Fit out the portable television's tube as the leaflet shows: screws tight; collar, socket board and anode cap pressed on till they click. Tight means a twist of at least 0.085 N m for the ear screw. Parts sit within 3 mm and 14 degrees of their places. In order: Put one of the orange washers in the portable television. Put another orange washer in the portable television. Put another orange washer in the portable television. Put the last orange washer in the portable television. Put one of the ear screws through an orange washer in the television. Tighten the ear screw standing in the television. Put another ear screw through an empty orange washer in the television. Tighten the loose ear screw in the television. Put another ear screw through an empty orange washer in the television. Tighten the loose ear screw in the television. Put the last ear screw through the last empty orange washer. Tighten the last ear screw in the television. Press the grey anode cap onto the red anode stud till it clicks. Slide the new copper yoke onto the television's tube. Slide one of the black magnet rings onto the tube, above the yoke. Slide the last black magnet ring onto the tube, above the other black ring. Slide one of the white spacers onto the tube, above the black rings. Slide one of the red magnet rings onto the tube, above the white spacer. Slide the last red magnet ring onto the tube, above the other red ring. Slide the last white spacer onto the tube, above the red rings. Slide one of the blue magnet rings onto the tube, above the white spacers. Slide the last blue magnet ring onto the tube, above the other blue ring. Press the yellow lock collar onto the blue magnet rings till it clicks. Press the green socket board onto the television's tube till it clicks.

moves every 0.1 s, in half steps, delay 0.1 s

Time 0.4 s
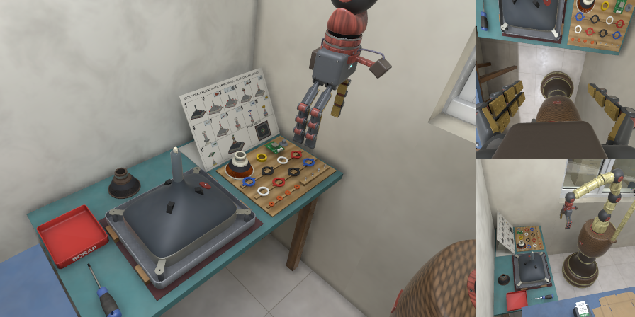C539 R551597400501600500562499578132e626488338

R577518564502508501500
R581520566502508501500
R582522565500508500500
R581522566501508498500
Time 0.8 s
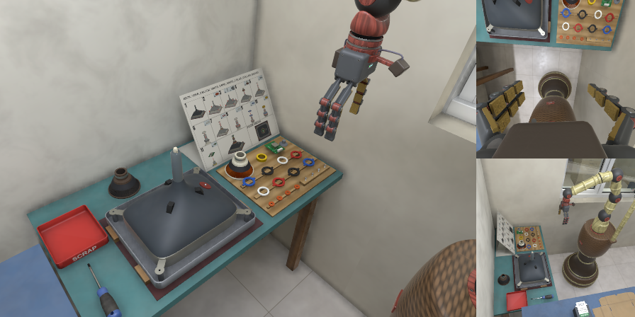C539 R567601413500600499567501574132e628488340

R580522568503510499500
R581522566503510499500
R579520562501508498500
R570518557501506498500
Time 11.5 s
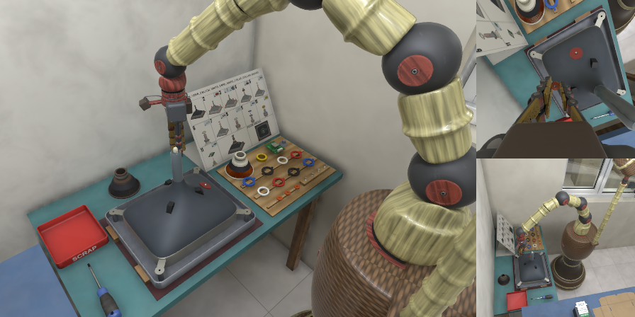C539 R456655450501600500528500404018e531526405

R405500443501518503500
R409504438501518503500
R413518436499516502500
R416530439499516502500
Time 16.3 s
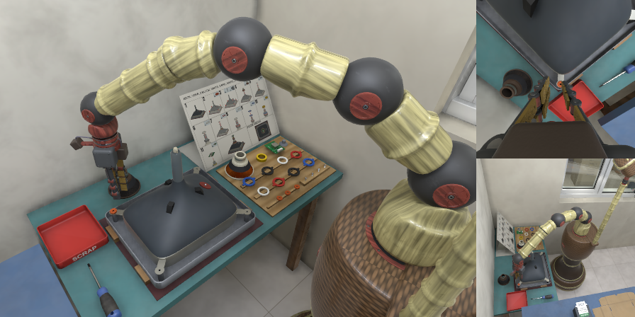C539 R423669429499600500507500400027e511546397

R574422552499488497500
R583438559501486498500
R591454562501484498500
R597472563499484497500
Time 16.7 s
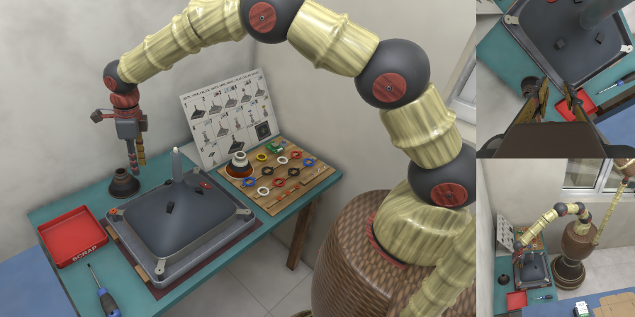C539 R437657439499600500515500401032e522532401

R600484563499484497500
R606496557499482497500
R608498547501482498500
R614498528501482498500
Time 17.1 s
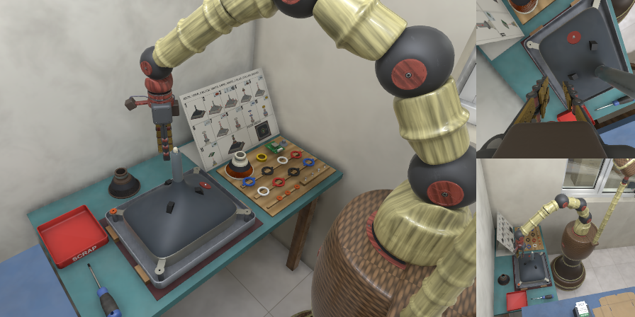C539 R458655451500600500527500404032e534524406

R618500512500482500500
R619508503500482500500
R616520499501484498500
R613532497501484498500
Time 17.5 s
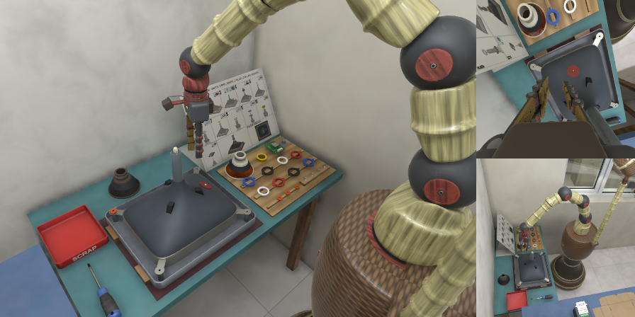C539 R481656453499600500539500408032e546516406

R610540497499484497500
R608546498499484497500
R608548498501484498500
R608548498501484498500
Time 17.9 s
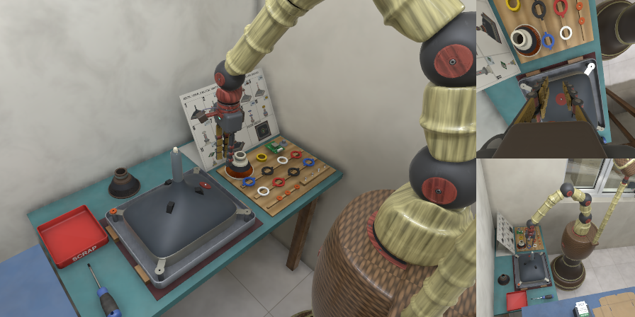C539 R503665453500600500549500413032e554514408

R609548496501484498500
R606550497501484498500
R606550497501486498500
R606550497501486498500
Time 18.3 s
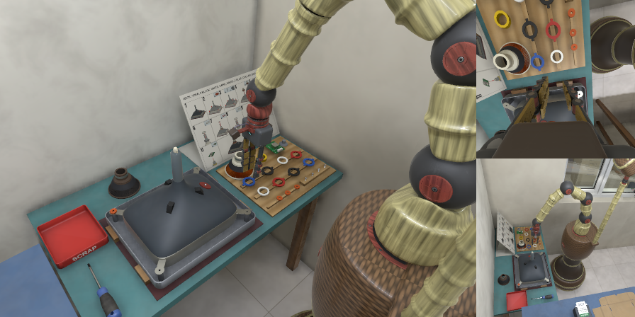C539 R525676452500600500559500419032e561516413

R603550497501484498500e523520542
R584554497501486498500
R559554499501492498500
R531548497
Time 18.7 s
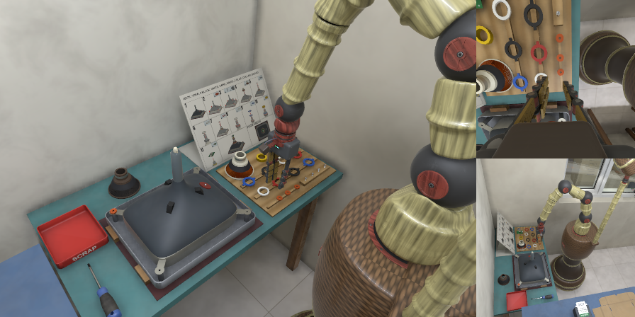C539 R544687451500600500567500426032e565521421

R511532498
R501514498
hold
R500496500
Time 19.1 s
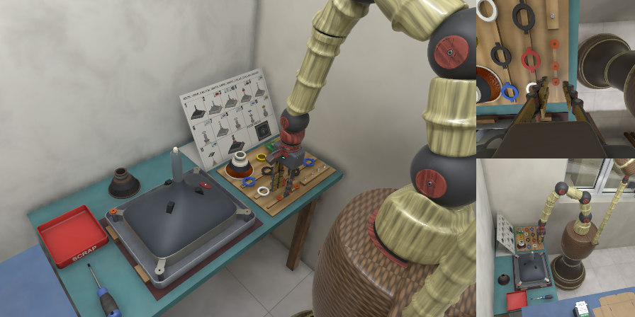C539 R546694451500600500567500426032e564524424

hold
hold
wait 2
R498498499
hold
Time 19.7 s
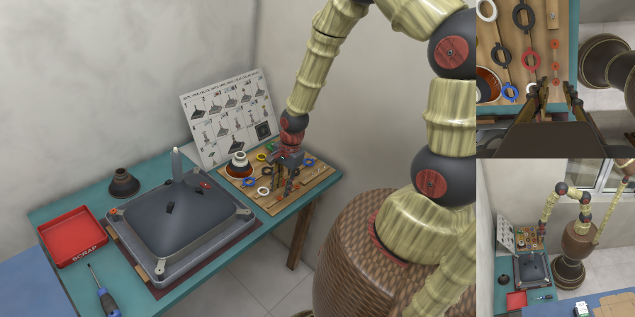C539 R546694451500600500567500426032e563525424

hold
hold
R501516498
R501532496
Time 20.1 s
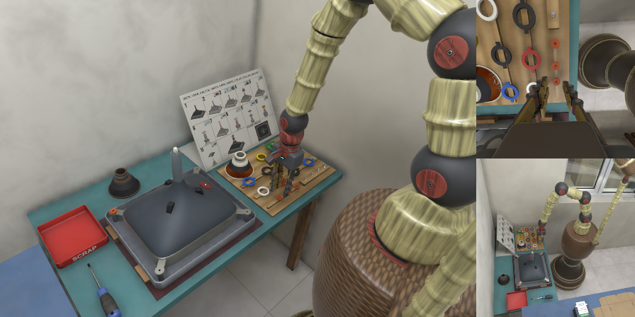C539 R546695451500600500567500426032e563525424

R501538496
R502526497
R502512497
hold
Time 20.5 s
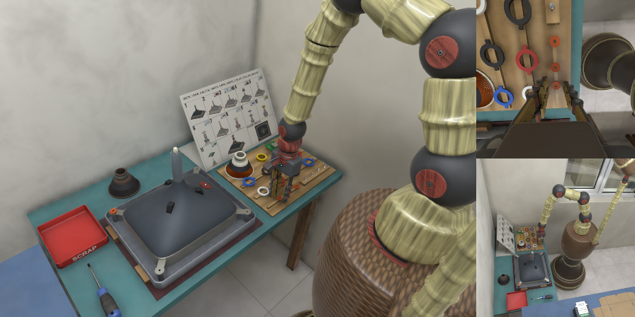C539 R546701451501600500567499426032e561531427

hold
R500496500500498500484
R500498500
hold
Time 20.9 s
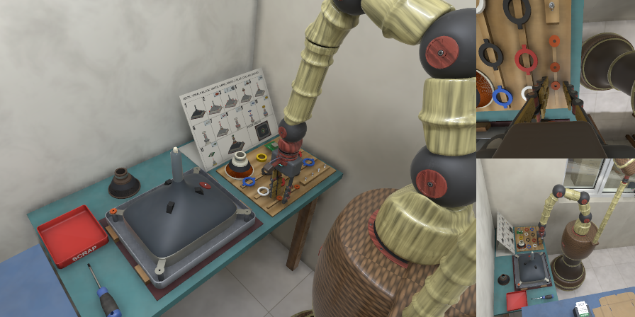C539 R546701451501600500568500426032e561531427

hold
hold
hold
hold
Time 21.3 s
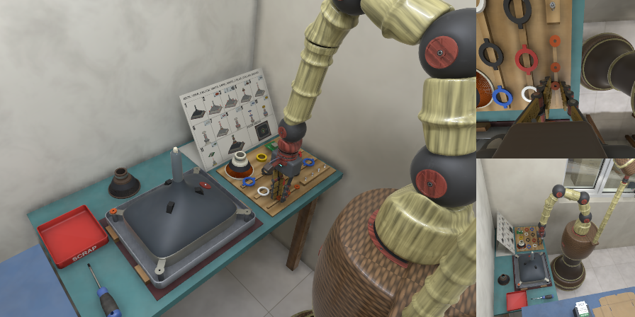C539 R546701451501600500568500426018e561531427

hold
R499478497499500502497
R496458492
R474444475502494501500
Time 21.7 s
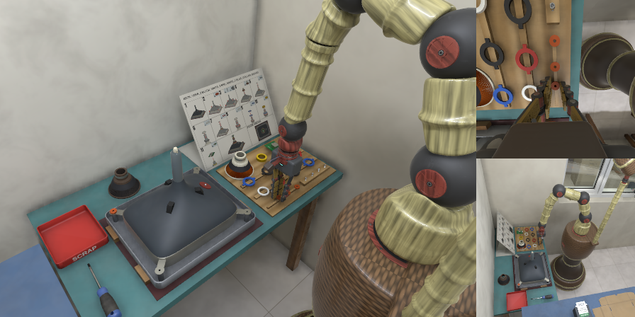C539 R545696450500600500568500427018e562527425

R449444451500486500500
R428450435500482500500
R420460429500480500500
R419470426498478499500
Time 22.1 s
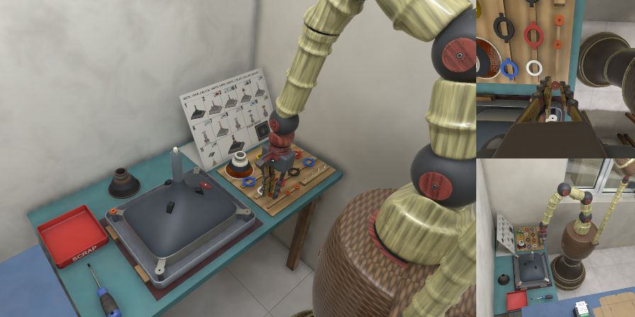C539 R533688439500600501576500434018e557520413

R419472426497478501500
R419474426499480502500
R418476425499480502500
R419480424497478501500
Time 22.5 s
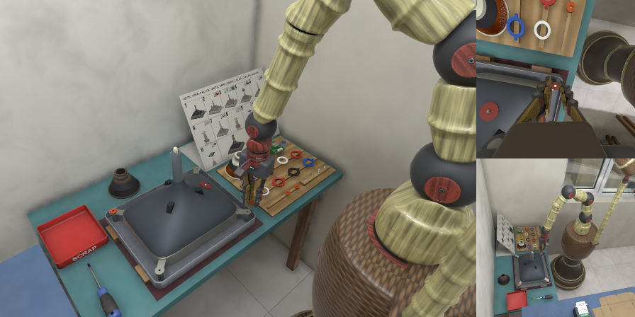C539 R516683424501600501584500446018e549517400

R419484424497478501500
R418486425496478502500
R416488424498478503500
R418488425498478503500
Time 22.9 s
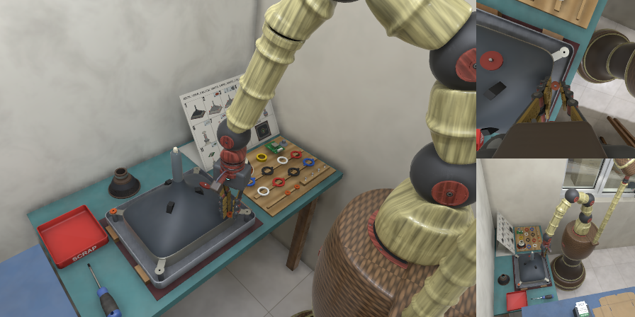C539 R496680407500600501593500462018e542517390

R418490425497478501500
R418490425497480501500
R416492424499478502500
R418492425499478502500
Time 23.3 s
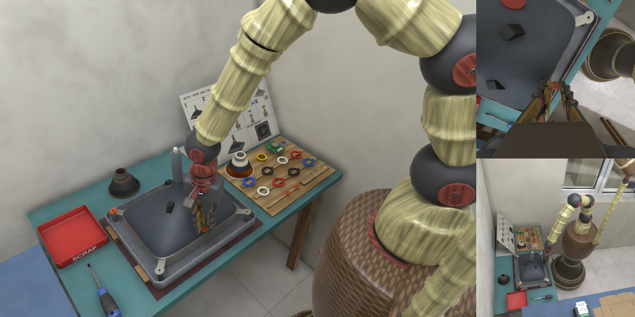C539 R481679394501600501597499475018e534519380

R418490425499478502500
R418490425496478502500
R421494427496480502500
R435508442499484502500
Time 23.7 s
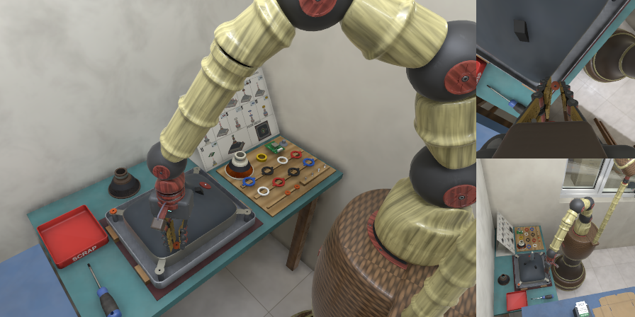C539 R464678379501600500599499490018e527523372

R453524456499488502500
R475528476499492502500
R493524493
R503512502
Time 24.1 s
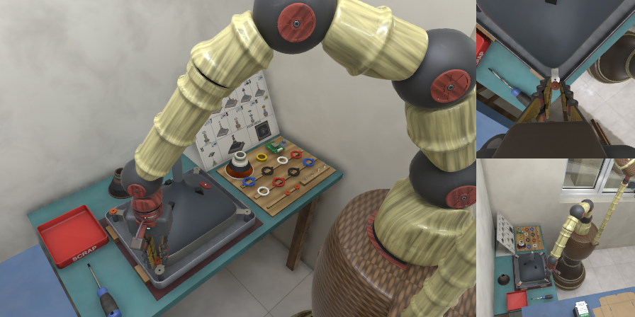C539 R457683373501600500600499496018e521529368

R503502502
hold
hold
R503510499
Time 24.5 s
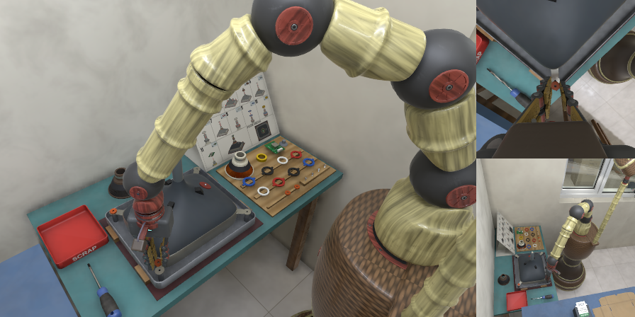C539 R457684373500600500600500496018e521530369

R502522501
R502530501
R500526500
R503520499
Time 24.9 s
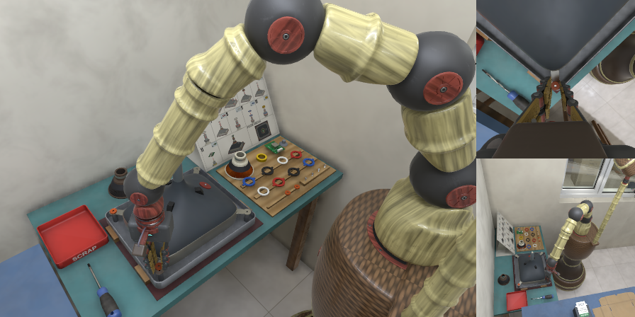C539 R457690373500600500600500496018e518534369

R504512501500500500509
R503504499
hold
hold
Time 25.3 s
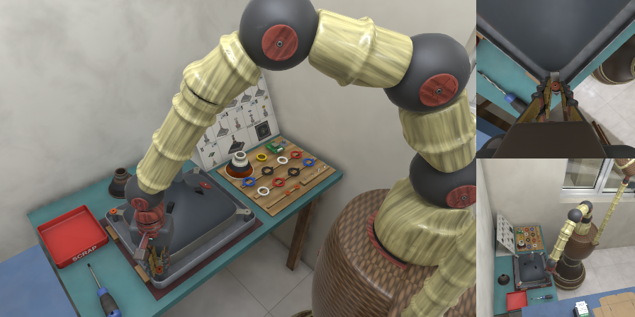C539 R457692373501600500600499496019e517535369

hold
hold
hold
hold
